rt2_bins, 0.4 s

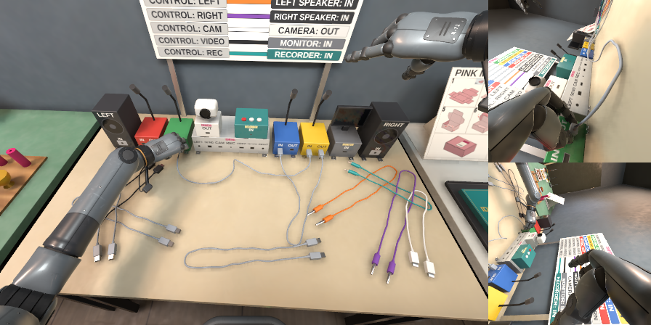R 554 -267 393, 73 -2 -69, 27 92 26, 71, tips 16 -13 122, 29 106 124, 6 44 75, -13 41 66. L 669 217 38, 73 -14 -67, -27 84 -47, 0, tips 5 -32 123, 24 -50 123, 6 -45 63, -14 -43 56. Base. Head 0 50. Camera 127 0 600, 64 0 -77, 0 -100 0

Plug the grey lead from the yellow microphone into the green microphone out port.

0 116 124 108 128 128 163 136 128 143 126 127 115 128 128 128 128 128 128 128 126 128 132 128 128 128 255 116 158 140 130 106 141 128 128 128 128 128 128 128 128 128 128 128
